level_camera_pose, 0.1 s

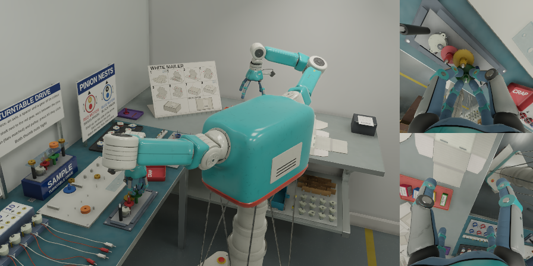R 292 681 1756, -2 100 0, -71 -1 -70, 126, tips 0 -73 123, 72 0 123, 0 72 123, -72 0 123. L -203 862 1161, -1 100 1, -93 -1 37, 19, tips 0 16 123, 16 0 123, 0 -16 123, -16 0 123. Base. Camera 925, 2 46 89, 100 -5 0
R573670689498600500429499430126t500500500i500500500m500500500r500500500 L449715540499600501407499537019t500500500i500500500m500500500r500500500 B500500500

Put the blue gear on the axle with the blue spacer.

L449713540499600501407499537019i500500499r499500500
